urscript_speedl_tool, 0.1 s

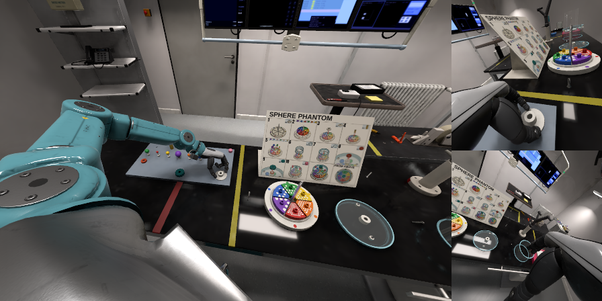R 473 139 -68, 0 100 0, 63 0 77, 96, tips 15 -12 123, 21 106 124, 4 106 125. L -24 531 441, 23 91 -35, -84 0 -54, 24, tips 15 -20 124, 15 -74 126, 7 -44 74. Base. Head 39 42. Camera 565, 0 67 74, 100 0 0

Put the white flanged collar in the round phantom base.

speedl(in_tool([0.000, 0.000, 0.000, 0.00, 0.00, 0.00]), a=5) # right
rq_move(0) # right
set_thumb([0.000, 0.000, 0.000]) # right
set_index([0.000, 0.000, 0.000]) # right
set_middle([0.000, 0.000, 0.000]) # right
speedl(in_tool([0.000, 0.000, 0.000, 0.00, 0.00, 0.00]), a=5) # left
rq_move(212) # left
set_thumb([0.000, 0.000, 0.000]) # left
set_index([0.000, 0.000, 0.000]) # left
set_middle([0.000, 0.000, 0.000]) # left
set_base([0.000, 0.000, 0.00])
set_head([0.00, 0.00])
